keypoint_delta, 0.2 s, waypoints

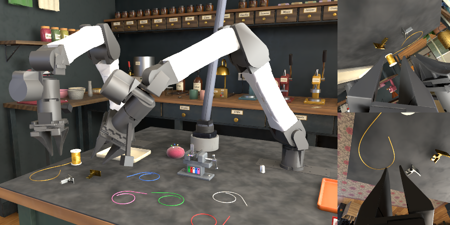R -310 252 790, 3 99 -11, 99 -2 12, 20. L -175 246 721, -63 70 35, -78 -56 -28, 30. Camera 1179, 0 18 98, 100 0 0

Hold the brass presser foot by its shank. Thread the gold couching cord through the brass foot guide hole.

R496505486504502512504501514 L470502506515510515520509500
